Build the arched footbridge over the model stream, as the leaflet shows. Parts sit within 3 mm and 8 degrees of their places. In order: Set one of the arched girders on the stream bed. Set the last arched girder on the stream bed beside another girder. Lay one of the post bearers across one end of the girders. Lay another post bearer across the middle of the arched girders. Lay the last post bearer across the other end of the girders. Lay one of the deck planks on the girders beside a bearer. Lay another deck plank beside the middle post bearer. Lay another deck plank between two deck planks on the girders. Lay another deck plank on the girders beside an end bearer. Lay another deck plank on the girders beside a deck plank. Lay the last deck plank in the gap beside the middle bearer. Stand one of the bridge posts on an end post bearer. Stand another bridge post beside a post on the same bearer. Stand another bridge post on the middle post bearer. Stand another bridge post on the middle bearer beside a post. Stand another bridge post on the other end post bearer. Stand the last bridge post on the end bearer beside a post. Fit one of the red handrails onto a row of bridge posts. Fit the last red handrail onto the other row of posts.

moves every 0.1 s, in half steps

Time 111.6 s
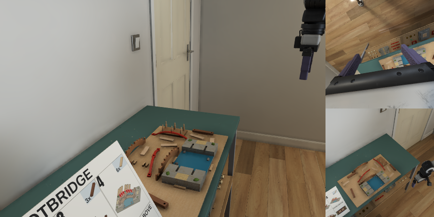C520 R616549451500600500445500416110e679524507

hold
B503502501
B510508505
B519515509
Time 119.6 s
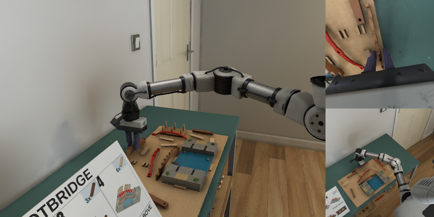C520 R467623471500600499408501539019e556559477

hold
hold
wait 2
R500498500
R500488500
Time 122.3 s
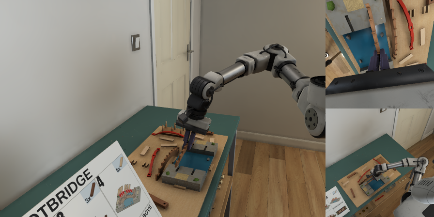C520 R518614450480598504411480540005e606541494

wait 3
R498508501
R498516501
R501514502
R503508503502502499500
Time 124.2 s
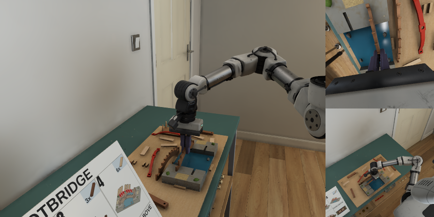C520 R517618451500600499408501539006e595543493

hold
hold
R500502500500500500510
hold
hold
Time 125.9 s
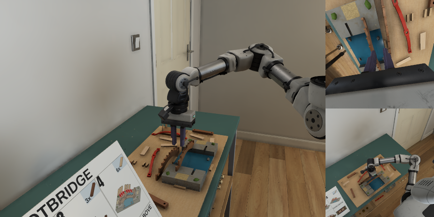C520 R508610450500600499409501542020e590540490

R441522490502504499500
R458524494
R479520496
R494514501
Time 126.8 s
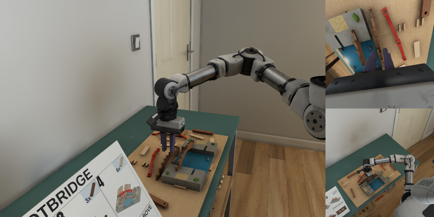C520 R501615449501600500410501543020e581543488

R499520498
R499530498
R500532500
R500528500
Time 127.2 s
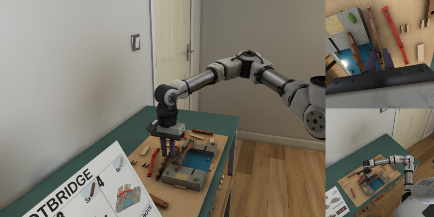C520 R501621448501600500410501543020e580546489

R500520500
R500512500
hold
hold
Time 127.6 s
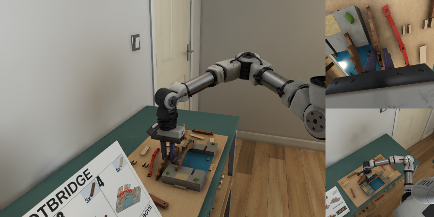C520 R501623448501600500410501543020e579547489

R500500500498500501481
hold
hold
hold
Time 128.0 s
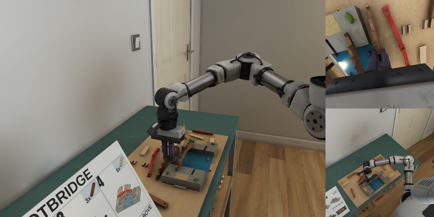C520 R501623448500600499410501543006e580548489

hold
hold
R500498500
R500488500
R502476499
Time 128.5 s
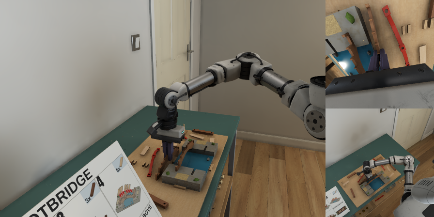C520 R501622448500600499410501543005e580547489

R503454501
R507434501501500502500
R521424498502500506500e534470503
R540430496503500507500e549490514
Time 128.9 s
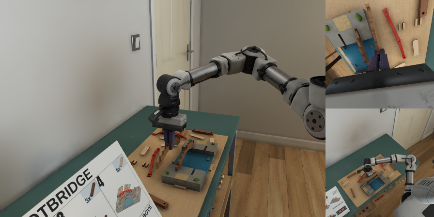C520 R503610448498600500410498543005e584542489

R560452494503498512500e570498520
R576478494504498514500e587496522
R586506492504498516500
R587528489503498518500
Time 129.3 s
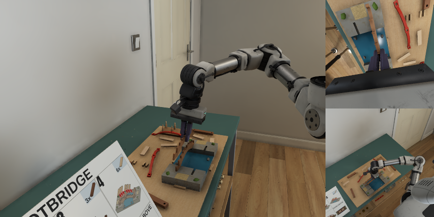C520 R518604447488599503410488542005e601541493

R572542491502498514500
R551544493501498508500
R527534497502500504500
R508522499501500502500
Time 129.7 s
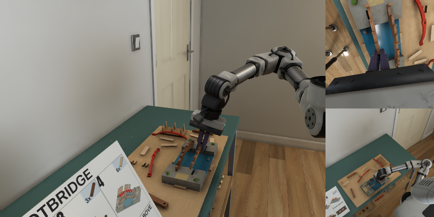C520 R530613445480598505411480540005e614544495

R502510499
R500504500
hold
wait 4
R500506500
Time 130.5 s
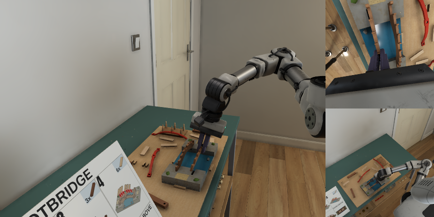C520 R530614445480598505411480540005e614545495

R501510497498500501500
R504510498498502501500
R504508500
R503506503500502500500
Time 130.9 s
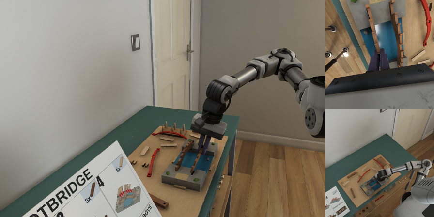C520 R530616445480598505411480541006e615546495

R502504504502502499500
R502504504504502498500
R501504502504500498500
R503504501504498498500
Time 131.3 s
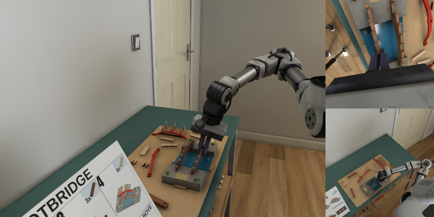C520 R531617445480598506411479541006e614545495

R502504499502496495500
R500506500496498486500
R496506502492500475500
R494508502488500472500
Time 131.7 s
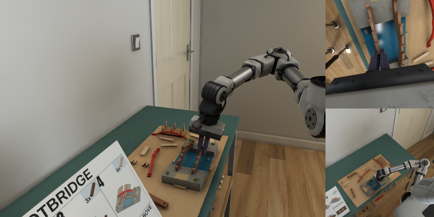C520 R530617445489599504409489540006e609545495

R494508502491500478500
R496504502495500487500
hold
hold
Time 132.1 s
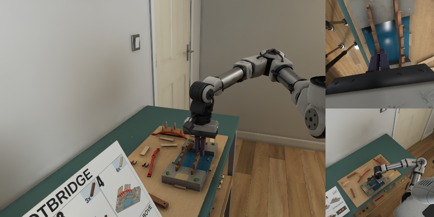C520 R530618446500600499408501540005e604546495

hold
R500502500500500500510
hold
hold
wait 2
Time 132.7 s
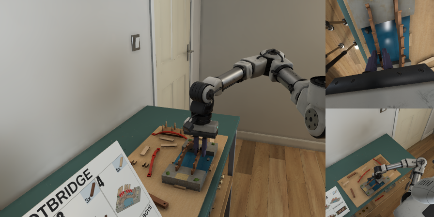C520 R530618446500600499408501540015e604546495

hold
R500494500
R500486500
R500474500
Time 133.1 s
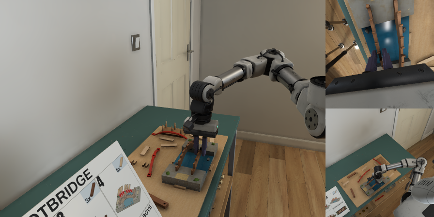C520 R530617446500600499408501540015e604546495

R500458500
R496456500500500500515
R488466498
R471482497
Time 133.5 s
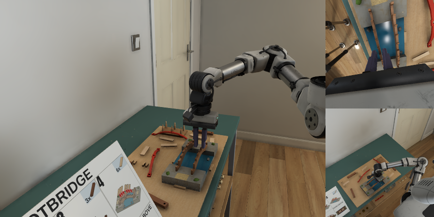C520 R529610445500600499408500540015e605542494

R446492497
R424502495500502500500
R407508492
R398514491
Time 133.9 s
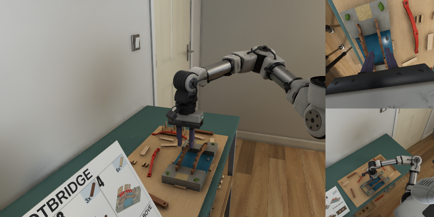C520 R514608444500600499409501541030e590543491

R396516490
R396518490501502502500
R396520490
R395522493
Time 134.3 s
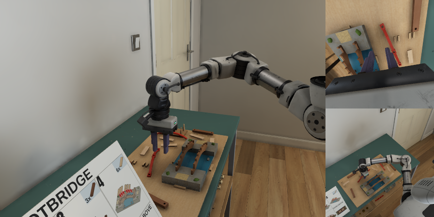C520 R491612442500600499409501542030e571547485

R395524493
R398526491502502499500
R403526491
R416526492
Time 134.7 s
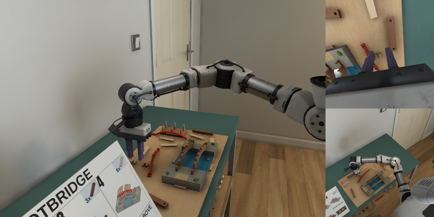C520 R470617440501600499409502542030e553553473

R435524495
R460520498
R480516500
R494512501
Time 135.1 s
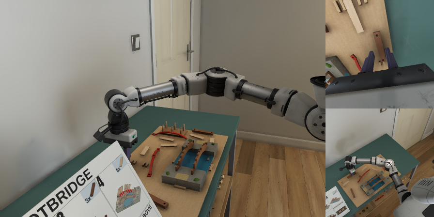C520 R460621440501600499409501542030e546557467

hold
R500504500
hold
hold
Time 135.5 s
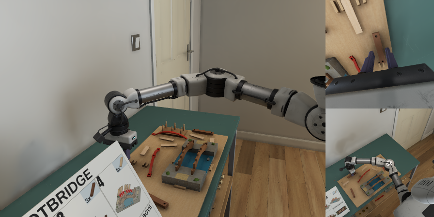C520 R460622440500600499409501542030e546558467

hold
R500506500
R501512502500502500500
R501520502
R500524500
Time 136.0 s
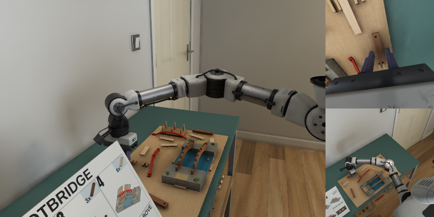C520 R460625440500600499410501543030e546559467

R499522498
R500514500
R500508500
hold
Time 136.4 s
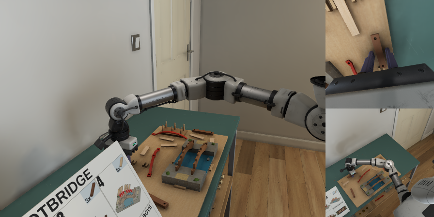C520 R460628440500600499410501543030e545561467

hold
R500500500500500500482
hold
hold
hold
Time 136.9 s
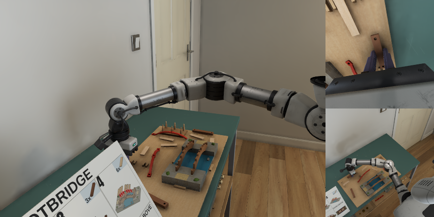C520 R460628440500600499410501543018e545561467

hold
hold
R500498500500500500494
R500490500
R502478499
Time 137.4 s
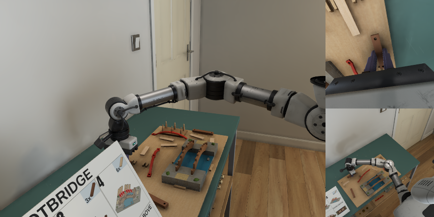C520 R460627440500600499410501543017e545560467

R508470499500506500500
R516468497500514500500
R528472495500524500500
R538476492500530500500
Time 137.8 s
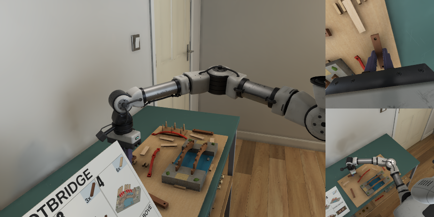C520 R464621439500600500416500554017e548556469

R544478492500536500500
R546480491500538500500
R548484490500538500500
R547486489499538498500
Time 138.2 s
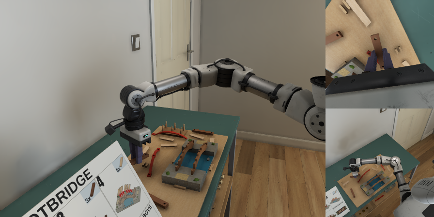C520 R475617437500600500434500575017e555551475

R548486490499538498500
R548486490499538498500
R548488490500538500500
R545490489500538500500
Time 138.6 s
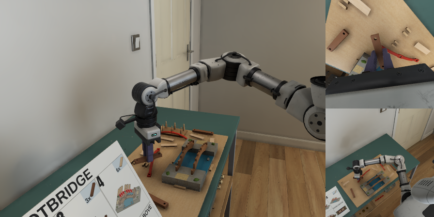C520 R485614435500600500458500591017e562546478

R545490489500538500500
R548490490499538498500
R548492490499538498500e530486513
R546492491500538500500e530504520
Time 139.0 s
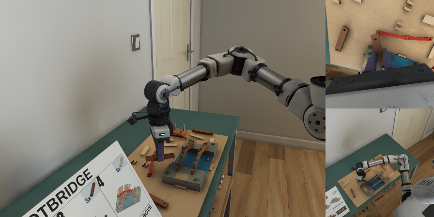C520 R495612432500600500485500599017e568541481

R546492491500538500500e529504518
R548492490500538500500e528496514
R547494489499538498500e527506517
R545496489499538498500e525512518
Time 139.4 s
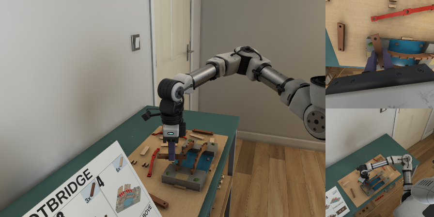C520 R505611430500600500513500599017e575542485

R546498491500538500500e527502512
R544498490500536500500
R536500493500528500500
R525504494499520498500
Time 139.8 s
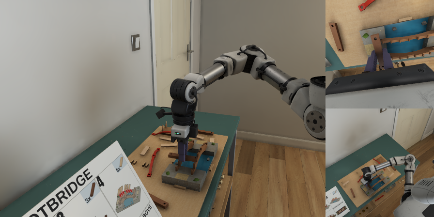C520 R513611429500600500536500593017e580541487

R514508496499512498500
R506510499
R500508500
R500504500
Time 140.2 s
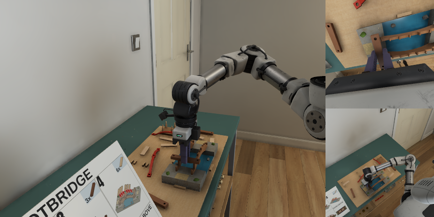C520 R515613428501600500540500592017e581541488

R500502500
hold
hold
R499508498
R499514498
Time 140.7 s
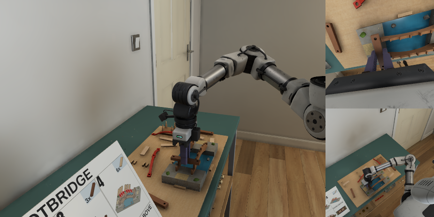C520 R515614428501600500540500592017e581541488

R500520500501502502500
R500520500
R502522499500500500500
R500522500
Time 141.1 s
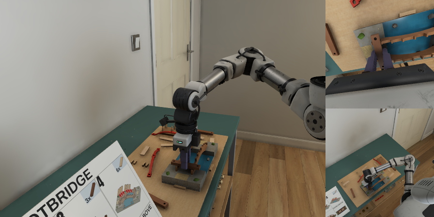C520 R515619428500600500540500592017e580543488

R500518500
R500510500
R500506500
hold
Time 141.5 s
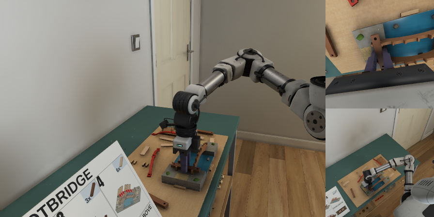C520 R515621428500600500540500592017e580544488

hold
R500500500500500500510
hold
hold
hold
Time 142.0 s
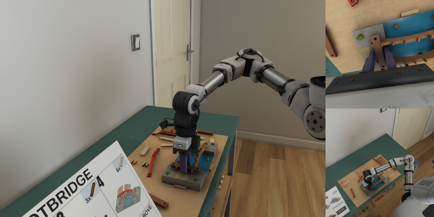C520 R515621428500600500540500592027e580544488

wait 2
R500498500
R500490500
R500480500500500500503
R497470499
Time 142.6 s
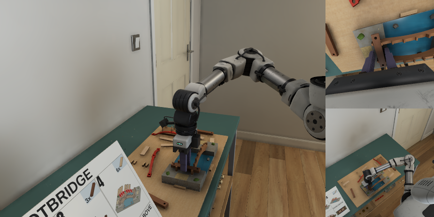C520 R515618428500600500540500592027e580543488

R493464494500502500500
R479472476500506500500
R460484458500510500500
R442498440500516500500
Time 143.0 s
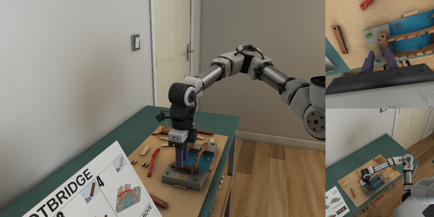C520 R512613425500600500543500590030e575540484

R432508427500520500500
R427518420500520500500
R428526422500520500500
R440532434500516500500
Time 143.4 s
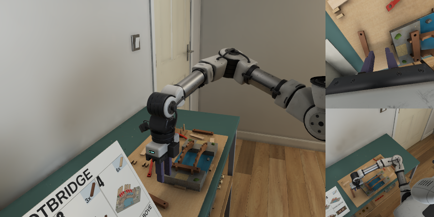C520 R495616407501600500556500583030e556542472

R455534450501512502500
R475528472499508503500
R491520489
R498512501
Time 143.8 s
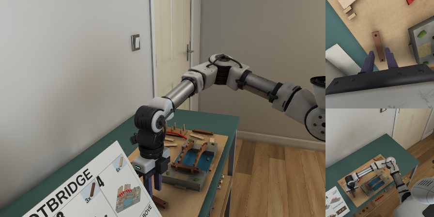C520 R489621400500600500562500579030e548546466

hold
R500502500
hold
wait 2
R500506500
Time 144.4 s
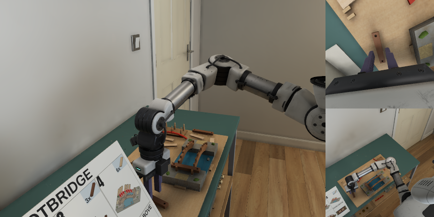C520 R489623400500600499562500579030e548546466

R499512498502500499500
R499520498
R499524498
R500520500
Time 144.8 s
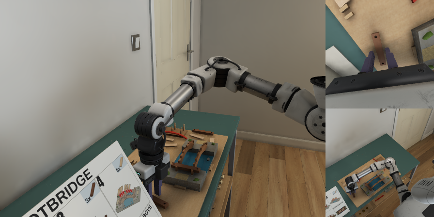C520 R488626400500600500562500579030e547548465

R500514500
R500508500
hold
hold
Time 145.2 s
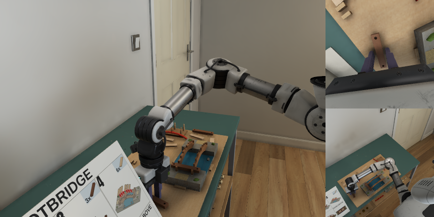C520 R488628400500600500562500579030e546549465

R501500502500500500482
hold
hold
hold
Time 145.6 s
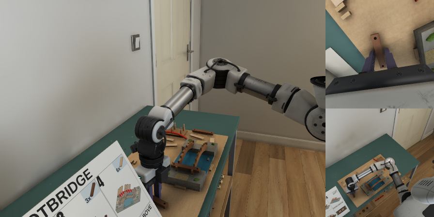C520 R488628400500600500562500579020e547549465

hold
hold
hold
R500492500500500500494
R501484502
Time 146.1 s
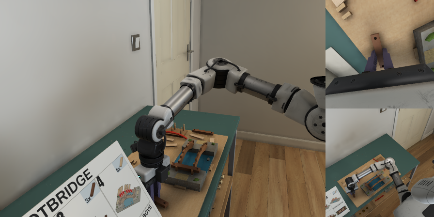C520 R488628400500600500562500579017e547549465

R509478511500498500500
R520474526500496500500
R532468545500494500500
R543462560500490500500
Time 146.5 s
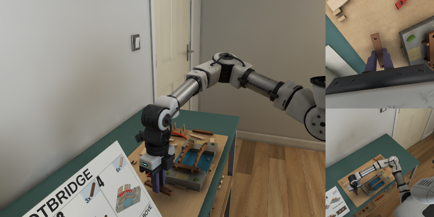C520 R492622406500600500559500580017e552545470

R550460572500488500500e571482555
R555462579499488498500
R558464580499490498500
R558464580500488500500e590502553
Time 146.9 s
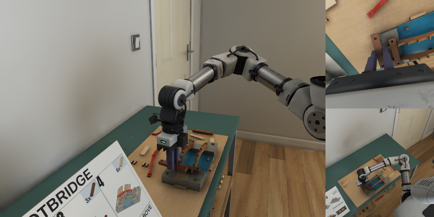C520 R506613424500600500551500586017e570541482

R558468580500488500500e590524553
R557472582499488498500e590520544
R555476579501488497500e590504533
R553482573502490499500e587502526
